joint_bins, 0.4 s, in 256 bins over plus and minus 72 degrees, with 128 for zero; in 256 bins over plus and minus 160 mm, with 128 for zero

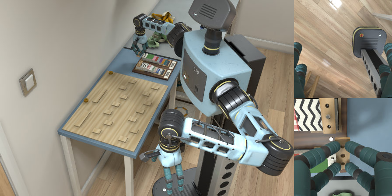R joints -47 45 63 68 62 -84 -17, 91 -720 87, 2 -1 -100, 75 -66 2, 5, tips 18 -11 129, 19 10 129, -19 10 130, -19 -11 129. L joints 151 79 -131 113 107 -105 122, 383 369 397, 0 0 -100, 0 -100 0, 112, tips 19 66 131, 19 -66 131, -19 -66 131, -19 66 131. Torso joints 790. Base. Camera 676 936 1288, -27 -69 -67, -94 35 2

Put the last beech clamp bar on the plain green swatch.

128 128 130 118 128 131 119 0 128 128 128 128 128 128 128 128 128 128 128 128 128 128 128 128 128 128 128 255 128 128 128 128 128 128 128 128 128 128 128 128 128 128 128 128
